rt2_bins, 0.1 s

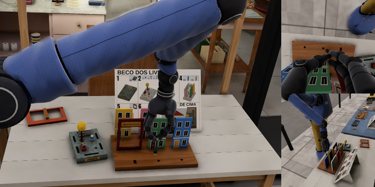R 434 -750 147, -5 7 -100, 4 100 6, 2, tips 0 -13 175, 15 13 178, -15 11 178. Base. Camera -678 -368 993, 84 -23 -49, -21 -97 8

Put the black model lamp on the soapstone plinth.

0 128 148 133 129 129 131 255 128 128 128 128 128 128 128 128 128 128 128 128
